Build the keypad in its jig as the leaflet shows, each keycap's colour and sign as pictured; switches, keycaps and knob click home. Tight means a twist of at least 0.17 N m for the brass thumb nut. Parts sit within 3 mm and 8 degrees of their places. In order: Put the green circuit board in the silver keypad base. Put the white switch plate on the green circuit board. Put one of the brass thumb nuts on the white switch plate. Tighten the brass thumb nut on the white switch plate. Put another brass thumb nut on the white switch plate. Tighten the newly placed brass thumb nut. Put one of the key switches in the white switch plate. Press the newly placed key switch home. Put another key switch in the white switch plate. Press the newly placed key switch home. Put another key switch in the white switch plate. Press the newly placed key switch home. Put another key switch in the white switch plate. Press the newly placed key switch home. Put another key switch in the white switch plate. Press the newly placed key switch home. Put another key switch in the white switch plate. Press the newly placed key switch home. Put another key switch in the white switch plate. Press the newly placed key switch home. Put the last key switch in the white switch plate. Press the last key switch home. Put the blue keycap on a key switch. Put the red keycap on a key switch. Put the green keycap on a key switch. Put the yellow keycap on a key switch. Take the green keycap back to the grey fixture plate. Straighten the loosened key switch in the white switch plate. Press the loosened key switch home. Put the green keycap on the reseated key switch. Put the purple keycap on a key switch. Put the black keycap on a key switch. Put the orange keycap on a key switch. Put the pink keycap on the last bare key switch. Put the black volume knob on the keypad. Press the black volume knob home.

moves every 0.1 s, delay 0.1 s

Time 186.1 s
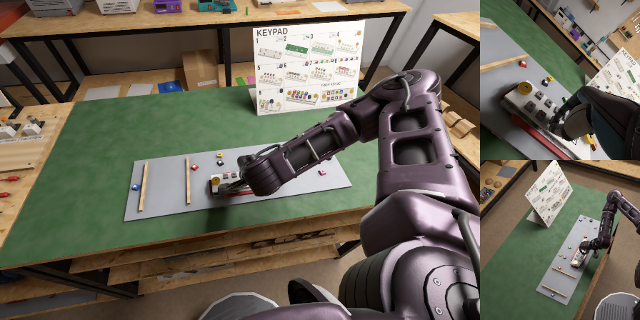C552 R503625332499600505483495598003t513528605i513550606m505537555r492535549l482534544e567554322 E476552

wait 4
R500499499
hold
hold
hold
R500501499
R501503500
hold
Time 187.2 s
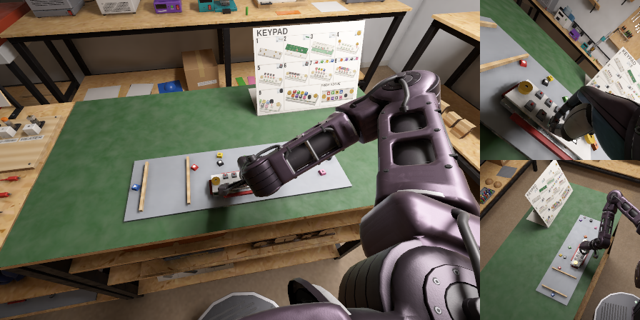C552 R503625332499600505483495598003t513528605i513550606m505537555r492535549l482534544e567554322 E476552

hold
R499501499
R499502499
R499503499
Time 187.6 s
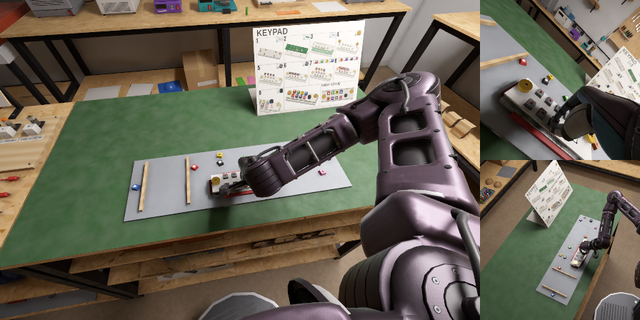C552 R503626332499600505483495598003t513528605i513550606m505537555r492535549l482534544e567555322 E476552

R499503499
hold
hold
hold
